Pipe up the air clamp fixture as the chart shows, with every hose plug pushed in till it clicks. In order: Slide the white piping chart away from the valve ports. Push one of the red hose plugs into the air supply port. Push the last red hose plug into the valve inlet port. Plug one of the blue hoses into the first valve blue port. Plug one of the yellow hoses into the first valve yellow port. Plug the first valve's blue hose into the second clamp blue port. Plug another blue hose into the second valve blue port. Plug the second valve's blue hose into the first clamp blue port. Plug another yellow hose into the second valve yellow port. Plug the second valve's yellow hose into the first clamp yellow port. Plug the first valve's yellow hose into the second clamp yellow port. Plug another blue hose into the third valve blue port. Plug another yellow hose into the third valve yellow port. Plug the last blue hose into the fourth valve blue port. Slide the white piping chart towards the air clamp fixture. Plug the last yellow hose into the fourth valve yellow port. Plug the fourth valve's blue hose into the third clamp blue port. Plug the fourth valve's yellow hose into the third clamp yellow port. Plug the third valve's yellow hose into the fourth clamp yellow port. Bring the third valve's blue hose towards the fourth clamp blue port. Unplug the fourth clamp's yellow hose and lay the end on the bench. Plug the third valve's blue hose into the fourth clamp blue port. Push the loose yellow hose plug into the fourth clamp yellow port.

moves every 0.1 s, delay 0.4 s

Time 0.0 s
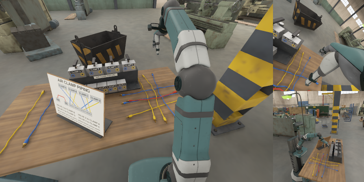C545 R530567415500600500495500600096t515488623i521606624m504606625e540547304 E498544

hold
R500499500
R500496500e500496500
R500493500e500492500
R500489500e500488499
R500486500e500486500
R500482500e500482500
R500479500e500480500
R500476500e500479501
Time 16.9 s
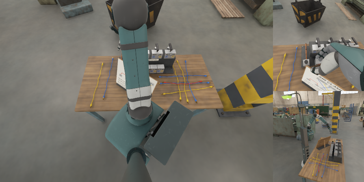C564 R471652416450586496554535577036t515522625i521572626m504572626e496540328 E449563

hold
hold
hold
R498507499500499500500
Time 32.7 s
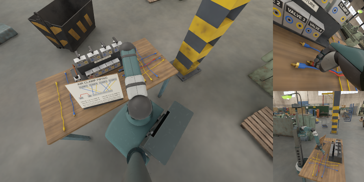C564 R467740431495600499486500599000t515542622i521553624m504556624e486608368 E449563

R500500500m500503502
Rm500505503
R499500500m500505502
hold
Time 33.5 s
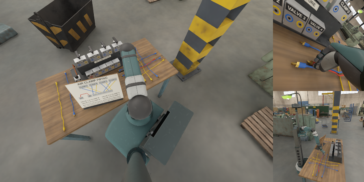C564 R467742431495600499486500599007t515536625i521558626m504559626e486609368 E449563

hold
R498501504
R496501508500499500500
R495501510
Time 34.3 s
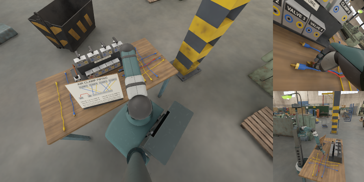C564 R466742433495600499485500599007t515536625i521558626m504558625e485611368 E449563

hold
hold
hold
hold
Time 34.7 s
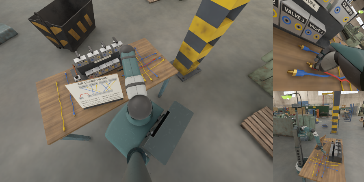C564 R464742437495600499485501599008t515535625i521558626m504558625e485613368 E449563

hold
R503491501t501491500i500510500m500509500
R506482502t501489500
R510480503501501500500t500490500m500508500
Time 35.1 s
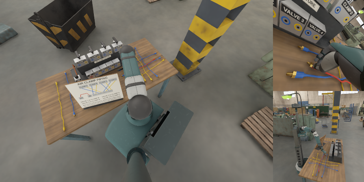C564 R464742437495600499485500599007t515536624i521558626m504558625e485613368 E449563

R511485503500502500500t500496500
R508492502
hold
R501500500
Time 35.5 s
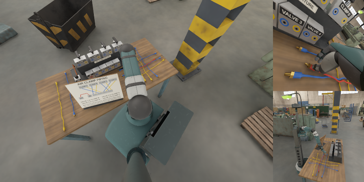C564 R466737438495600500486500599025t516526624i521567626m504566625e486608368 E449563

hold
hold
hold
R500501499t500502500i500497499m500499500
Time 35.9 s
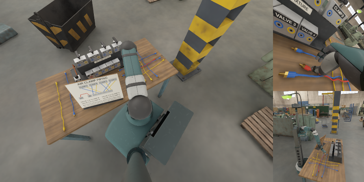C564 R468734438495600499487500599027t515526624i521568626m504567625e487606368 E449563

R500503498t500509498i500492498m500497499
R500505498t500503499i500496499m500499499
R499505498t501510498i500493499m500496499
R499505498t500496501i500503501m500501500
R499505497t500504500i500498500m500498500
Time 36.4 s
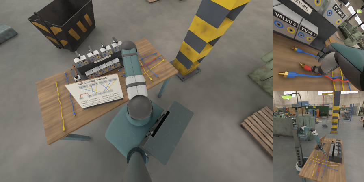C564 R468735438495600499487500599023t516528624i521565625m504566625e487606368 E449563

R500505497t499495502i500505501m500501501
R500506497
R500506497
R499505497
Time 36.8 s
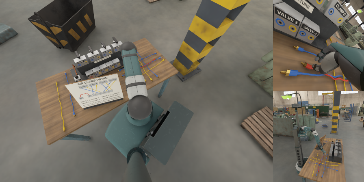C564 R468737437495600499487500599017t516531623i521562625m504565624e487608368 E449563

R499505498
R499505498
R500505498
R500506498
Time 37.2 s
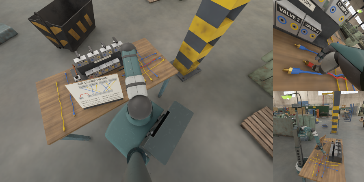C564 R468740436495600499487500599021t515529625i521565625m504565625e487609368 E449563

R500506499
R500506499
R500506500
R500506500
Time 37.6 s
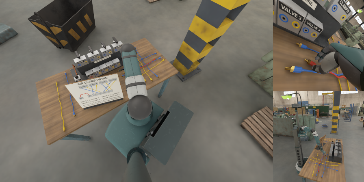C564 R468742435495600499487500599021t515529625i521565625m504565625e486611368 E449563

R500506500
R500506499
R500500499
hold
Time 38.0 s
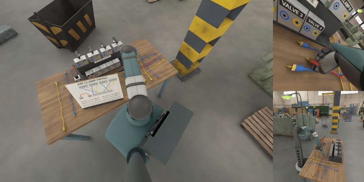C564 R468744435495600499487500599022t515528625i521565625m504565625e486614368 E449563

Rt500499500
hold
hold
hold
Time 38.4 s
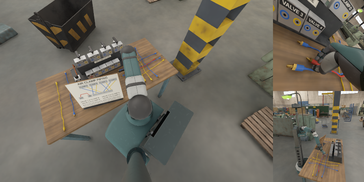C564 R468744435495600499487501599021t515529624i521565625m504565625e486613368 E449563

Rt500505500i500495500m500495500
Rt500505500
Ri500495500m500495500
Rt500504500i500495500m500495500
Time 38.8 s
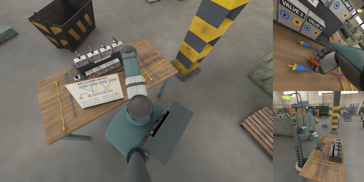C564 R468744435495600499487500599022t515529624i521565625m504565625e486613368 E449563

Rt500502500i500495500m500495500
Rt500499500i500500499m500497500
Rt501510498i500493498m500497499
Rt502519494i499488496m500494497
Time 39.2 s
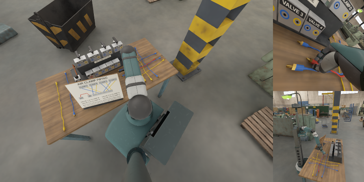C564 R468744435495600499487500599012t515533624i521560626m504560625e486614368 E449563

Rt503526490i499483494m500492496
hold
R500496500t503525490m501492496
R500488500
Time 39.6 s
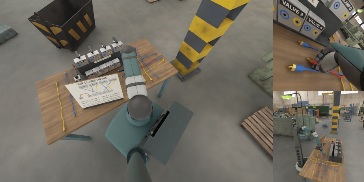C564 R468744435495600499487500599009t515534625i521558625m504557626e486613368 E449563

R501476501t502524491
R503464502t502519493i499487495m500493497
R506453504501501500500t501514496i499490497m500495498
R510444506501502500500t501508498i499494498m500497499
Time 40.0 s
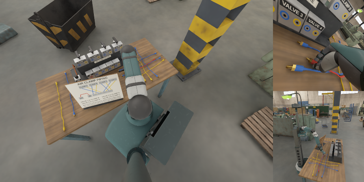C564 R468742435495600499487500599007t515535624i521558626m504557625e486611368 E449563

R514439508500502500500
R517436510500503500500
R519436511501503500500m500497499
R520436512501503500500t500504499
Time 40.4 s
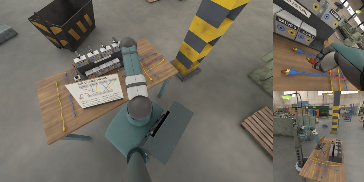C564 R470724436495600501488499599008t515534625i521558626m504557625e488595366 E449563

R519435512500503500500t500504499i500497500
R515445509500503500500t499500501i501499501m500497501
R508470505t499500501i501498501m500497501
R503492501t500501501i500497500
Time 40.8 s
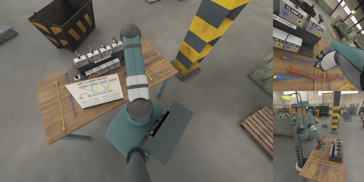C564 R478697441495600503492497600000t516541623i520553624m504554624e493575360 E449563

Rt500503499m500499499
R500500500t501513496i499491497m500496498
Rt502520492i499487494m501493497
Rt501511496i499492497m500496499
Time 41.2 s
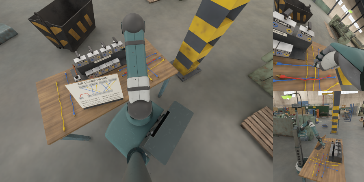C564 R481683444495600503495497600000t515541624i521552626m504551625e496566355 E449563

R499502500t501505498i499496498m500499500
R497510498t501498499i500502499m500504500
R494520495500499500500t500489500i501511501m500511501
R490533491499498500500t500483501i501517501m500515501
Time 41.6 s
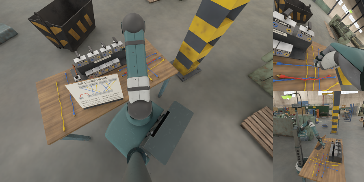C564 R481683443495600503495497600000t515544624i522551625m504549625e496566355 E449563

R486545488499497500500t500484501i500515501m500516501
R483554486499497500500m500510500
R482558485499497500500
R483558486499497500500t500499500i499500499
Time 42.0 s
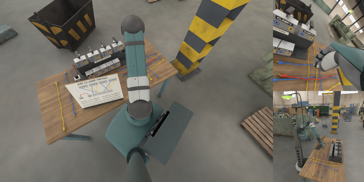C564 R479691441495600502494498600010t515535624i522560626m504558625e494570357 E449563

R486556488499497500500
R490550491
R493541494
R496530497
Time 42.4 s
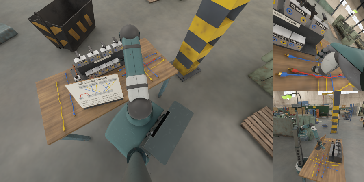C564 R472714435495600500489499599028t515525624i521569626m504568625e490585364 E449563

R499521498500500500500
R500510500
hold
R500500500
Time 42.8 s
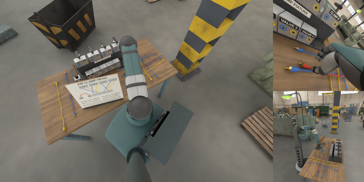C564 R469733433495600499487500599028t515525624i521568625m504568625e487600367 E449563

hold
Rt500505500i500496500m500496500
R498504501
R497508502500499500500m500496500
R496510502t501505499i500498499m500498499
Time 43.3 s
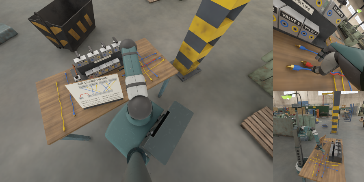C564 R469734433495600499487500599028t515525624i521568625m504568625e487603367 E449563

R496510503t500499500i500501500m500499500
R497511501t501506498i500496499m500497499
R498511501t501513496i500492498m500495498
R498511501t502517495i500489497m500494498
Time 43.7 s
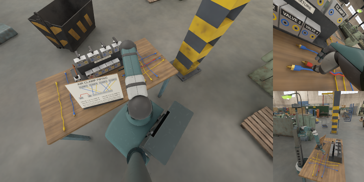C564 R468737433495600499486500599019t515530624i521564625m504564625e486605368 E449563

R498510503t499494502i500504501m500502501
R499510503t499489504i500507503
R499510503t498485505
R499507502t499492502
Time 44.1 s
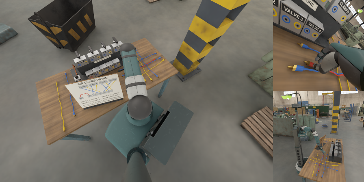C564 R467742434495600499486501599002t516541621i521557623m504559623e486610368 E449563

Rt500497500m500501500
R500501499
hold
Ri501499499
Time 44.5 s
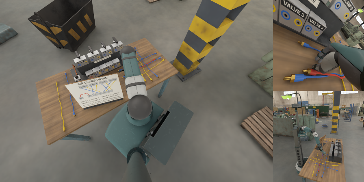C564 R467745435495600499486500599018t515530625i521564626m504562625e486615368 E449563

Rt500501500m500502501
hold
hold
R500494500t500495500i499505501m500507501
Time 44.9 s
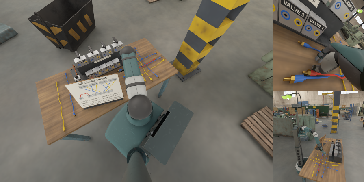C564 R467745435495600499486500599019t515529624i521564626m504563625e486615368 E449563

R500487500m500508501
R501479500m500505500
R503477500i500502500m500500499
R505481501
